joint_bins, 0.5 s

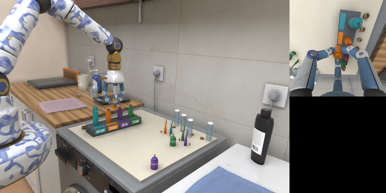R joints -33 34 -38 99 24 56 -76, 528 37 151, -1 -1 -100, 47 88 -1, 18, tips 0 -17 146, 16 9 146, -14 9 145. Torso joints 585. Base. Camera -28 -754 441, 66 70 -26, 73 -68 3

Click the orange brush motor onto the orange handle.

116 129 132 130 126 124 144 6 128 128 128 128 128 128 128 128 128 128 128 128 128
